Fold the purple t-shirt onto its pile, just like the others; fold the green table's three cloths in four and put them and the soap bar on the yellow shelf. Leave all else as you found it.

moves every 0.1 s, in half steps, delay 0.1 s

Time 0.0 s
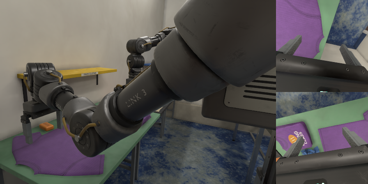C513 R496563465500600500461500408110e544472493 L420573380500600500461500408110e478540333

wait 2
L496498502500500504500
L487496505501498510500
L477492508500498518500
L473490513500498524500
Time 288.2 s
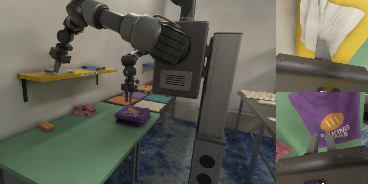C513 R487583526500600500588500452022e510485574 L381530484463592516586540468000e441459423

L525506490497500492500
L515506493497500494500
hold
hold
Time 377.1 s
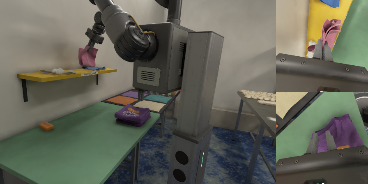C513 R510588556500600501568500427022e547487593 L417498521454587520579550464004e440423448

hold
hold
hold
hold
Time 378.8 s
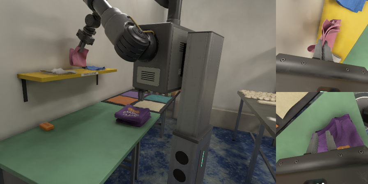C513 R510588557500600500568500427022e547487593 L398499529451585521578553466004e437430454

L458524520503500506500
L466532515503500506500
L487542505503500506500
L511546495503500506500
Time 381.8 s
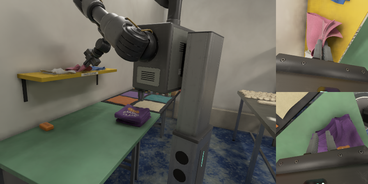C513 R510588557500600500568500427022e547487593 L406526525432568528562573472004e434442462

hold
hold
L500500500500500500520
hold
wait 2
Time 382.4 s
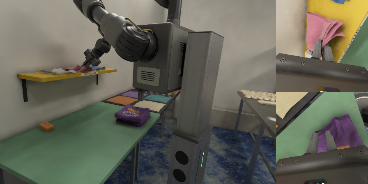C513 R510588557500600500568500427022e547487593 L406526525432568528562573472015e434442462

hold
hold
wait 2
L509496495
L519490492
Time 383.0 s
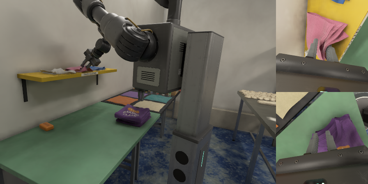C513 R510588557500600500568500427022e547487593 L407526525432568528562573472024e434442462

L531482487500500498500
L538478484498500498500e526466497
L538474484498500496500e537454494
L538472484497500494500e533458489
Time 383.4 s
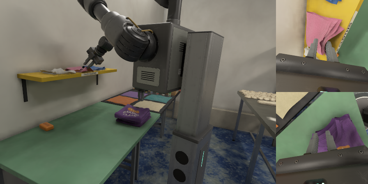C513 R510588557500600500568500427022e547487593 L413523522433569528563572472024e437438462

L536470483495500491500
L532470485495500487500
L525474488495500487500
L517480494497500490500
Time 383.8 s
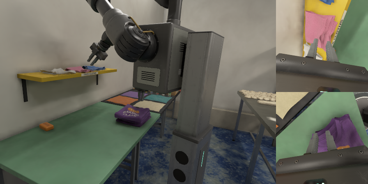C513 R510588557500600500568500427022e547487593 L420516519438574526568567470024e441430458

L508488497
L502494500498500498500
hold
L500500500
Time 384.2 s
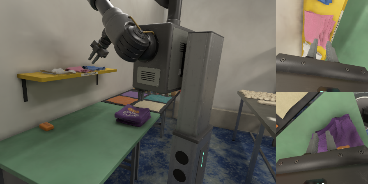C513 R510588557500600500568500427022e547487593 L422514519441577525570564469024e441428456

hold
hold
L498500500504494496530
L494502499507486493500
L492502499509478489500
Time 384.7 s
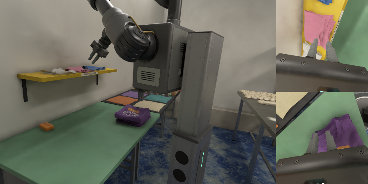C513 R510588557500600500568500427022e547487593 L422514519441577525571564470024e441428456

L490504501511474485500
L490504501514472483500
L488504501514472483500
L488502499514472483500
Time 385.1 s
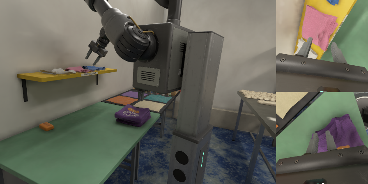C513 R510588557500600500568500427022e547487593 L420515519445581521581558488054e438430455

L490502501512474483500
L490504501512474483500
L490506503513472485500
L488506503513472485500
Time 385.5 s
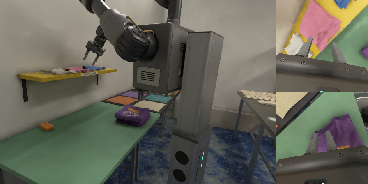C513 R510588557500600500568500427022e547487593 L417516519451585518587548510054e434433453

L488504503512472483500e487508493
L488504501511472485500e494500495
L490504501509472487500e502494498
L490506501507470487500e502500502
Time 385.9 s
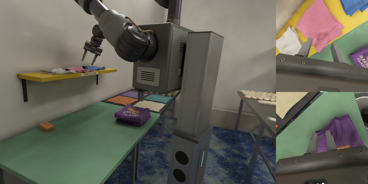C513 R510588557500600500568500427022e547487593 L415517520458589517588536532054e432434452

L490506501507470487500
L490508501507468487500
L488508503507468487500
L488508503507468487500
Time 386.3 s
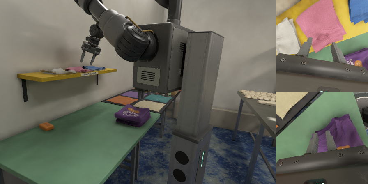C513 R510588557500600500568500427022e547487593 L413518520463592513581525553054e431436453

L490508501505470486500
L490508501505470488500
L488510503505470488500
L488512503507470487500
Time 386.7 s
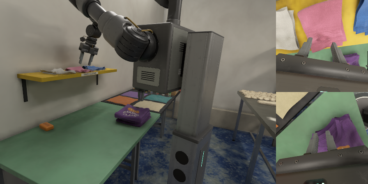C513 R510588557500600500568500427022e547487593 L410520520469595510569515571054e429439454

L488512503507468487500
L488512503507468487500
L489510505505470488500e499508506
L492508503505476490500e502500504
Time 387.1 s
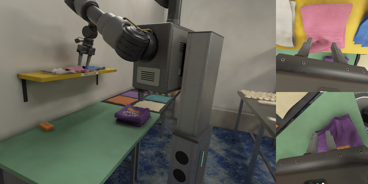C513 R510588557500600500568500427022e547487593 L408523521477597508552505585054e426444455

L494506501503482492500e502500502
L496502500502490496500
hold
L500500500
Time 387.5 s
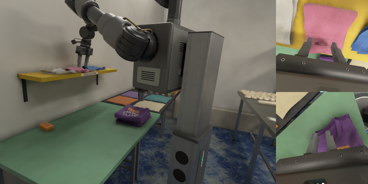C513 R510588557500600500568500427022e547487593 L406524522481598508540501592054e427444456

hold
hold
L498518502495500489500
L496534502492500481500
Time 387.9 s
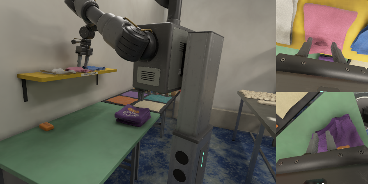C513 R510588557500600500568500427022e547487593 L406524522481598508540500592054e426444456

L494534501494500483500
L496522500
L500510498
L502506498
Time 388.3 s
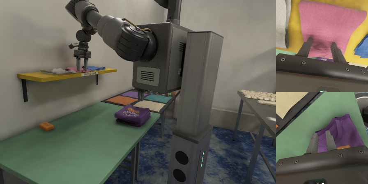C513 R509588557500600500568500427022e547487593 L405530522491599504540500592054e426449459

hold
L500502500
L500502500
hold
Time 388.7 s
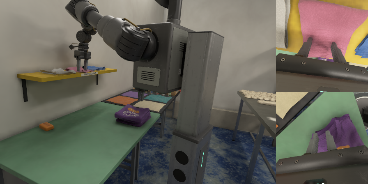C513 R510588557500600500568500427022e547487593 L406531522490599504540500592054e425450459

hold
L500500500500500500490
L500502500500500500490
L500502500500500500490
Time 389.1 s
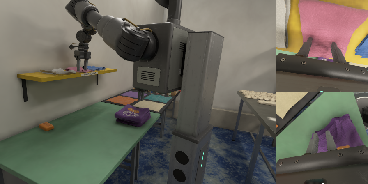C513 R510588557500600500568500427022e547487593 L406531522490599504540500592054e425450459

hold
L500500500500500500497
hold
hold
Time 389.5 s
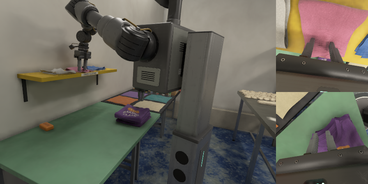C513 R510588557500600500568500427022e547487593 L406531522490599504540500592041e425450459

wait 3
L500502500500500500490
hold
hold
L500500500500500500497
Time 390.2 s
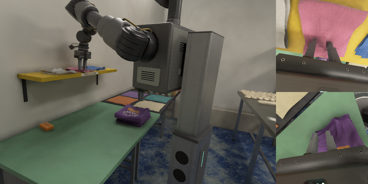C513 R510588557500600500568500427022e547487593 L406531522490599504540500592032e426450459

hold
hold
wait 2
L498502500500500500490
hold
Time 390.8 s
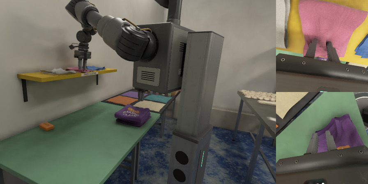C513 R510588557500600500568500427022e547487593 L406531522490599504540500592023e426450459

L500500498500500500497
hold
hold
hold
L500502500500500500492
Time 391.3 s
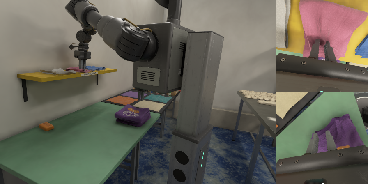C513 R510588557500600500568500427022e547487593 L406531522490599504540500592016e425450459

L500502500500500500492
L500500500500500500495
hold
hold
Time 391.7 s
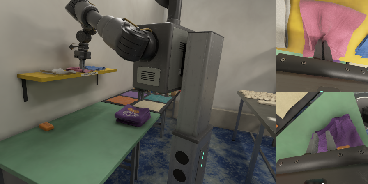C513 R510588557500600500568500427022e547487593 L406531522490599504540500592003e425450459

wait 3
L502498498
L504494498
L510492497
L517494494
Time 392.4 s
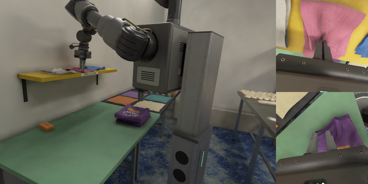C513 R510588557500600500568500427022e547487593 L406530522490599504540500592003e425449459

L519496492
L519498494
L515498495
L511500495
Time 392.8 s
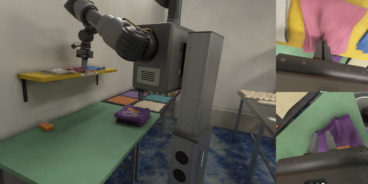C513 R510588557500600500568500427022e547487593 L410529520490599504540500592003e425448457

L506500497
hold
hold
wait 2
L502504500
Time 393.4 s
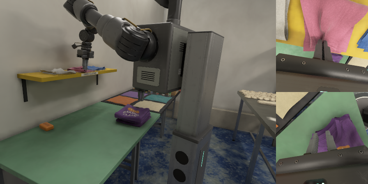C513 R510588557500600500568500427022e547487593 L411529520490599504540500592003e425448457

L502510500
hold
hold
hold
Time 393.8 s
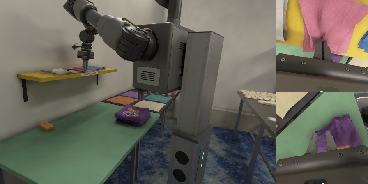C513 R510588557500600500568500427022e547487593 L411531520490599504540500592003e424448457

L500502498500500500540
L500502498500500500540
L500502500500500500540
L500500500500500500540
L500500500500500500533
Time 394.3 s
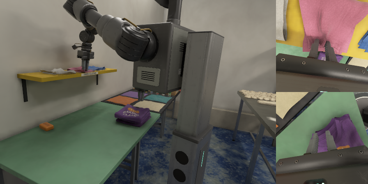C513 R510588557500600500568500427022e547487593 L411531520490599504540500592026e424448457

hold
hold
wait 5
L500492500
L500480502
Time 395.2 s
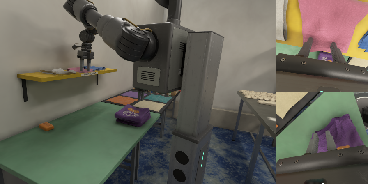C513 R510588557500600500568500427022e547487593 L411531520490599504540500592052e424448457

L499470506502502504500
L503466512503506508500
L506468521503506510500
L509472527503506512500
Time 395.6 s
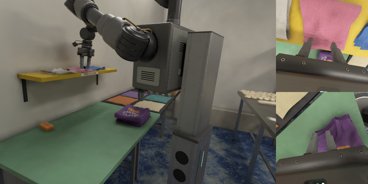C513 R510588557500600500568500427022e547487593 L411525521488599505542500591052e426445457

L508478525503504510500
L506486519501504506500
L503492510
hold
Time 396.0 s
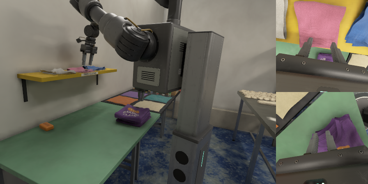C513 R510588557500600500568500427022e547487593 L413521526481598508545502589052e431443460

L500500500502500500500
hold
L500500498
hold
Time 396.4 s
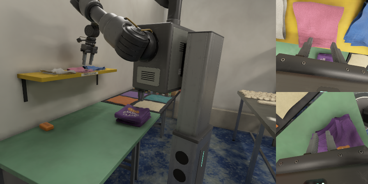C513 R510588557500600500568500427022e547487593 L413520527481598508545501589052e431443460

L503500508502502502488
L510500525503508506500
L516500542507514511500
L521502556511520515500
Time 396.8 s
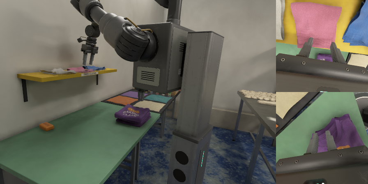C513 R510588556500600501568500427022e547487593 L414521529479597510547501588043e432443461

L522504562512522517500e526500525
L522508562512524517500
L518512560512524517500
L516520562514524517500
